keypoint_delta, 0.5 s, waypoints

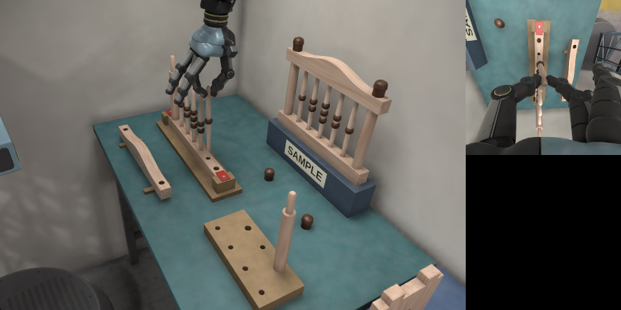R -45 466 943, -8 100 -4, -87 -9 -48, 4, tips 0 -14 175, 30 99 175, 0 13 178, -30 99 175. Base. Camera 758, 3 59 81, 100 -4 0

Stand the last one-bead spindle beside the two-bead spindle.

R502518502495500495503500499t500534480i500500500m500449463r500500500 B500500500
